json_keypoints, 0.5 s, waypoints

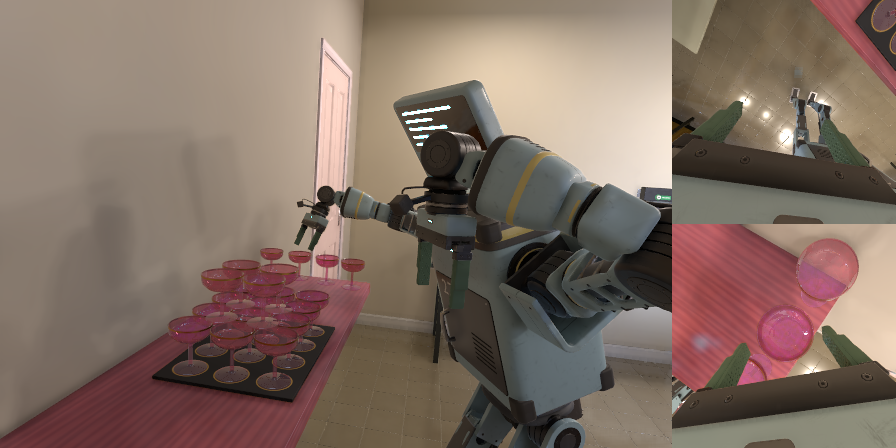R 381 -718 133, 41 16 -90, 34 -94 0, 101. L 325 317 272, 0 0 -100, 0 -100 0, 110. Base. Camera 641 947 465, -22 -96 -14, -98 21 6
{"right": {"points": [331.5, -736.4, 241.1, 360.3, -660.9, 133.7, 401.9, -774.7, 133.2]}, "left": {"points": [324.9, 317.3, 392.2, 325.1, 252.3, 272.2, 325.0, 382.3, 272.1]}, "base": [0.0, 0.0, 0.000]}

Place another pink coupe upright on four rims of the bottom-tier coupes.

{"right": {"points": [346.7, -731.5, 207.6, 375.6, -656.0, 100.2, 417.1, -769.8, 99.7]}}
